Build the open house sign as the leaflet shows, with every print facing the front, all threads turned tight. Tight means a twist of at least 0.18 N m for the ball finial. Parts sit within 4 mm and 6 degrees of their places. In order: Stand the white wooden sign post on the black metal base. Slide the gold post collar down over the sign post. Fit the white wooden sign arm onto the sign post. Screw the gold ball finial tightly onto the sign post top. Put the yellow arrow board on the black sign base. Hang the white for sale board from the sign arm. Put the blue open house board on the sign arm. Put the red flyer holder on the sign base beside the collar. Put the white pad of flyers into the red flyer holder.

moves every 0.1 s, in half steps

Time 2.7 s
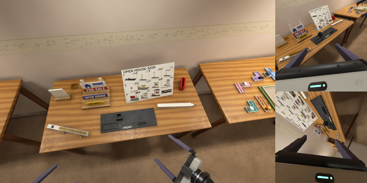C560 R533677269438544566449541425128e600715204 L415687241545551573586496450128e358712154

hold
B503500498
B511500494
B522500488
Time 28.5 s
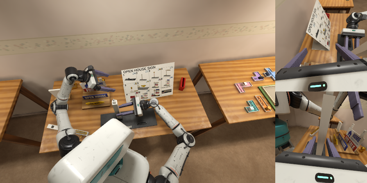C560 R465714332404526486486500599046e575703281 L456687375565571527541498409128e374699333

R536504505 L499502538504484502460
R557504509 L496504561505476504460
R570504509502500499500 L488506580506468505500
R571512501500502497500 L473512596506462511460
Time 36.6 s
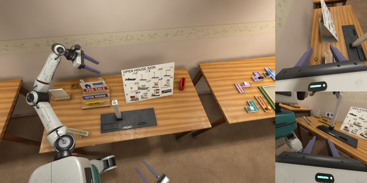C560 R501723249434531568572500570046e514703135 L429679400563576515523500403077e357664331

B438500500
B443500500
B449500500
B457500500
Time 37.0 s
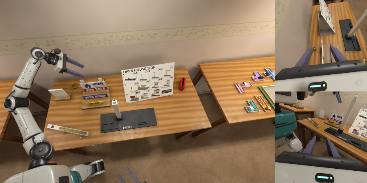C560 R477723241434531568572500570046e490703127 L405679392563576515523500403077e333664323

B467500500
B478500500
B490500500
B498500506
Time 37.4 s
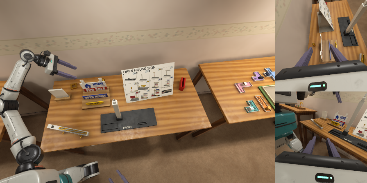C560 R467723237434531568572500570046e480703123 L394679389563576515523500403077e323664319

B501500519
R498500501 B500500536
L496500501 B500500551
L494500499 B500500561
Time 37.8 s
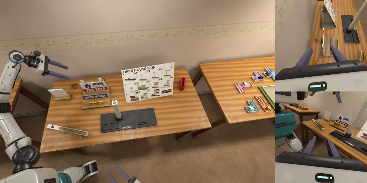C560 R463723246427531561565500576046e487703134 L376679390561576521533500406077e312664313

L497500500 B499500566
R498500501 B499500565
B500500558
B500500547
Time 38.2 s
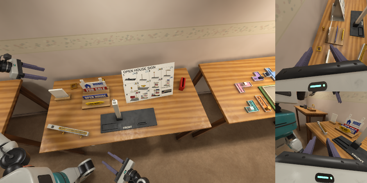C560 R452723262417531546548500587046e497703156 L339679385556576533550500414077e291664298

B500500532
R502500499 L503500500 B500500515
R504500499 L506500501
hold
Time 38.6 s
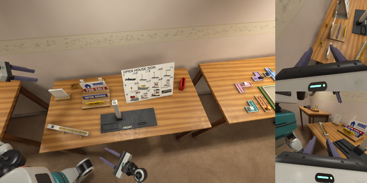C560 R448723266414531541543500590046e500703163 L328679383554576536555500417077e285664293

hold
hold
L509496508494502505500
L518492514490502510500
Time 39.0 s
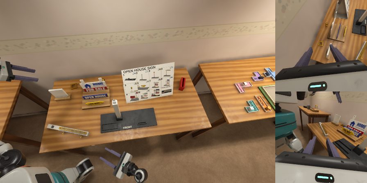C560 R449723266415531541543500590046e499703163 L329679383553577534555499416077e287663295

L525494516490502510500
L521494514492504509500
L521496514492504506500
L522498516492504506500
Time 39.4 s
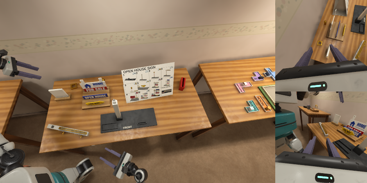C560 R449723266414531541543500590046e499703163 L334678387549583527553497415077e295661305

L522496516493504508500
L533502520496508505500
L549508528500512503500
L560514532503516500500
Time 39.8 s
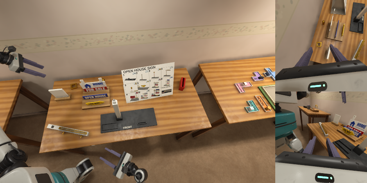C560 R449723266414531541543500590046e500703163 L343679392547586521546496411077e305653311

L573528535511522491500
L578548536520526480500
L570572535520524474500
L557588532516520472500
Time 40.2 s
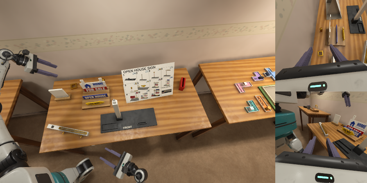C560 R449723266414531541543500590046e500703163 L357688398560577521531502405077e305662315

L535602529510512477500
L518612527507504482500
L503616523503498488500
L487620520498494491500
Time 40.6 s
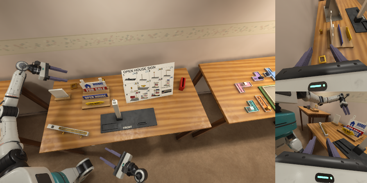C560 R449723266415531541543500590046e500703163 L362712404571567522527503404077e308688317

L489610516497494492500
L493602513
L495586509499498498500
L498568504
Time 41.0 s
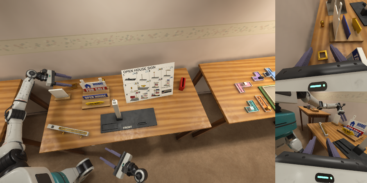C560 R449723266414531541543500590046e500703163 L360734407573564523529500404077e311698317

L498548501
L500532500
L500516500
hold
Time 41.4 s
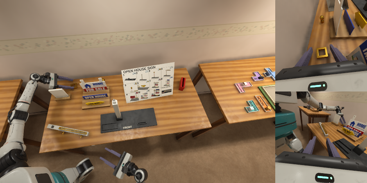C560 R449723266414531541543500590046e500703163 L360742407573564523530500405077e312702316

hold
hold
hold
L500508500
L500518500500498500500
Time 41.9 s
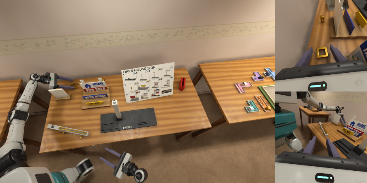C560 R449723266414531541543500590046e500703163 L360742407573564523530500405077e312702316

L500528500
L500530500
L500524500
L500516500
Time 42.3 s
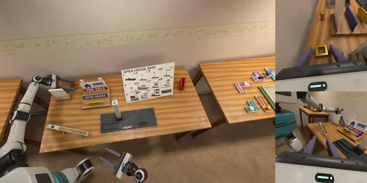C560 R449723266414531541543500590046e500703163 L360748407573564523531500405077e313704316

L500508500
hold
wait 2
L500500500500500500460
L500500500500500500460
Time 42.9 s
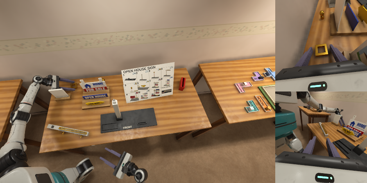C560 R449723266414531541543500590046e500703163 L360749407573564523531500405074e313704316

L500500500500500500460
L500500500500500500460
L500500500500500500490
L500500500500500500490
L500492500500500500490
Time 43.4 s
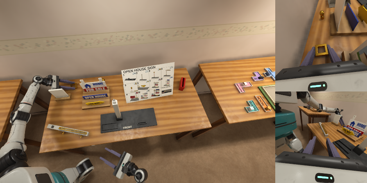C560 R449723266414531541543500590046e500703163 L360749407573564524531500405053e313704316

L500476500
L503456500
L510442503502502499500e498482507
L521426504502504496500e507478515
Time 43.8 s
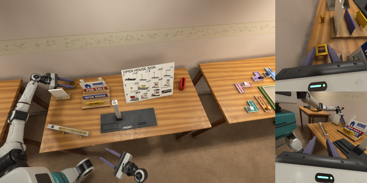C560 R449723266414531541543500590046e499703163 L361739407574564523530500405053e313700317

L532408508502506496500e516466521
L539402508504508495500
L540402507502508493500
L542408505502508493500
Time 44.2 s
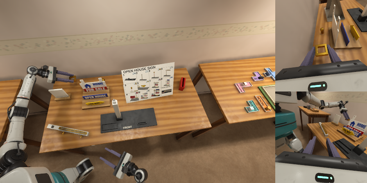C560 R449723266414531541543500590046e499703163 L369721409577561520525501403053e317694321

L552404498501508494500
L563400487500508497500
L572404472497506500500
L578414460497506502500
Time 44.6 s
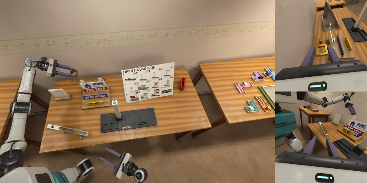C560 R449723266414531541543500590046e499703163 L384698405578560515519500402053e325687326

L581428448494504505500
L584442435492502506500
L588460427494500505500
L591474425495500504500
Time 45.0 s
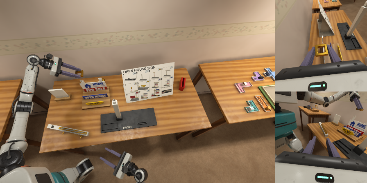C560 R449723266414531541543500590046e499703163 L400687393575565512519497402053e327687327

L593486423497500502500
L595496424498498501500
L594506422500498500500
L591510425502498499500
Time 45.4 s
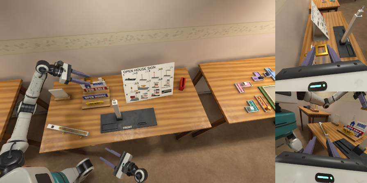C560 R449723266414531541543500590046e499703163 L420686376574566513521497402053e330690327

L587514430503496498500
L579516436503496498500
L567514446503498498500
L551512458503498498500
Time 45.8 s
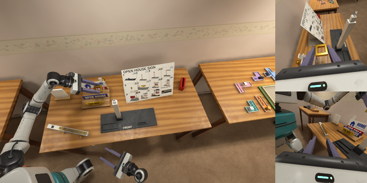C560 R449723266414531541543500590046e499703163 L438689362574565517523499403053e336694328

L536508472
L524506482502500499500
L511502491
hold
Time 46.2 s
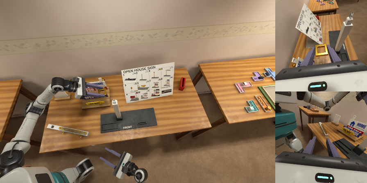C560 R449723266414531541543500590046e499703163 L444691358574564519524500403053e338695328

L500500500
hold
hold
R500492500e500492500 L500492500e503494500
R500476500e500476500 L500476500e503480500
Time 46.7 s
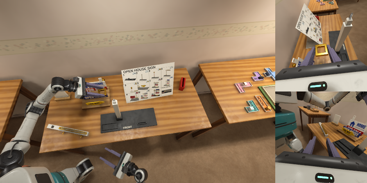C560 R449722266414531541543500590046e500702163 L444689358574564518524500403053e339695328

R500460500e500462500 L500460500e503464500
R500450500e500454500 L500448500e504454502
R500448500e500452500 L500448500e503452500
R500450500e500454500 L499452498e501454502
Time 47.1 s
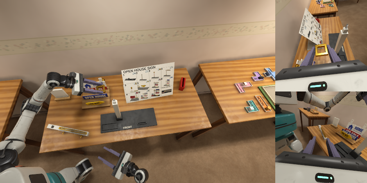C560 R449711266414531541543500590046e500693163 L444678358574564519524500403053e340686328

R500456500e500456500 L500456500e500456500
R500458500e500456500 L500456500e500456500
R500458500e500456500 L500458500e497456500
R500466500e500462500 L500466500e494460499
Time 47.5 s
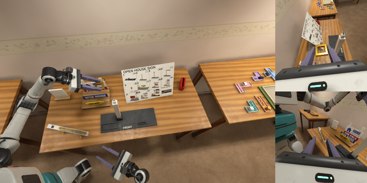C560 R449700266414531541543500590046e500681163 L444668358574564519524500403053e339674328

R500482500e497474500 L498482501e493474498
hold
hold
hold
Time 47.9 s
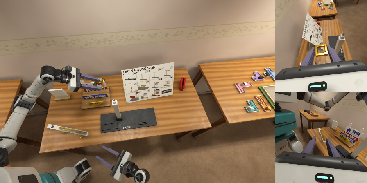C560 R449700266414531541543500590046e499680163 L443668358574564519524500403053e338673328

hold
L503496498
L510488490499500498500
L518476481496502495500
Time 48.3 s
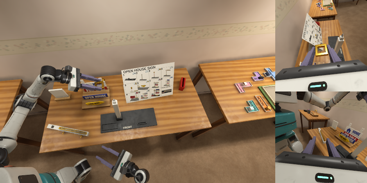C560 R449700266414531541543500590046e499680163 L445666356575564518524499403053e340673328

L531460468494504492500
L546450455494506489500
L561446438493508488500
L569450426491508485500
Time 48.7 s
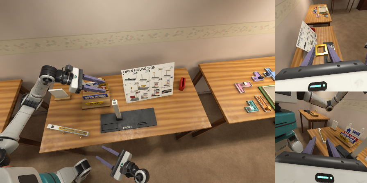C560 R449700266414531541543500590046e499680163 L456656345581558511519492402053e349671329

L571470428488508484500
L562494437489508486500
L544516456494506489500
L525532473497502492500
